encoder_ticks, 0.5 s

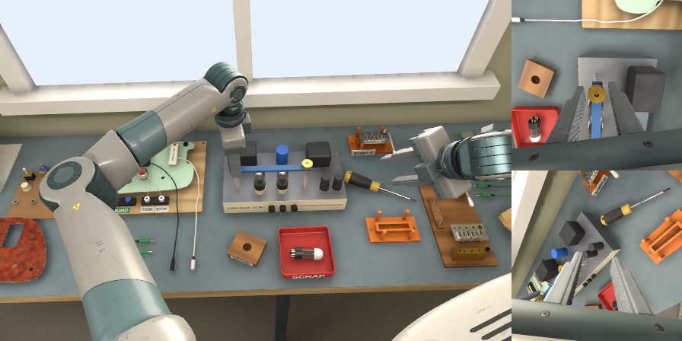R joints 109 45 -116 132 -125 52 157, 590 -120 244, 51 33 -79, -65 -45 -61, 44. L joints 79 37 -77 89 -99 95 151, 671 237 166, 0 0 -100, 98 19 1, 36. Torso joints 794. Base. Camera 39 163 957, 61 2 -79, 0 -100 -3
3293,2555,728,3544,631,2643,3836,44,2949,2473,1167,3061,920,3134,3767,36,794,0,0,2048

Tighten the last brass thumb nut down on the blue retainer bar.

3293,2555,728,3544,631,2643,3835,44,2950,2471,1166,3059,921,3134,3750,0,794,0,0,2048
